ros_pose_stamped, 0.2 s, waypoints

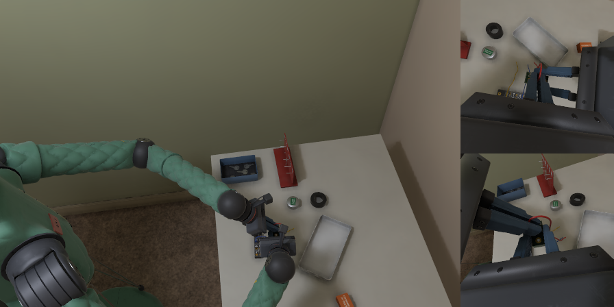R 684 -392 160, 54 63 -56, 76 -65 1, 24. L 684 -385 180, 47 -39 -79, -64 -77 0, 4. Camera 243 -839 1426, 34 50 -79, 75 -65 -9
right_pose: {position: {x: 0.6839, y: -0.3924, z: 0.1600}, orientation: {x: -0.801, y: -0.373, z: -0.427, w: 0.194}}
right_gripper: {position: 0.0238}
left_pose: {position: {x: 0.6845, y: -0.3848, z: 0.1805}, orientation: {x: 0.889, y: -0.323, z: 0.305, w: 0.109}}
left_gripper: {position: 0.0040}

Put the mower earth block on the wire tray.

right_pose: {position: {x: 0.6834, y: -0.3919, z: 0.1584}, orientation: {x: -0.802, y: -0.374, z: -0.424, w: 0.195}}
right_gripper: {position: 0.0000}
left_pose: {position: {x: 0.6847, y: -0.3850, z: 0.1797}, orientation: {x: 0.888, y: -0.323, z: 0.307, w: 0.109}}
left_gripper: {position: 0.0190}
